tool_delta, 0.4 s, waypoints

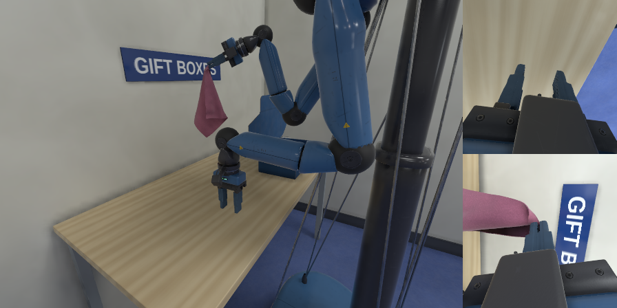R -79 -79 936, -91 39 15, -40 -92 -5, 2. L -17 380 618, 0 100 0, 84 0 -54, 45. Base. Camera 471, -1 31 95, 100 4 0

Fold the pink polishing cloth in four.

R567444519516510503503 L500500500500500500500 B500500500
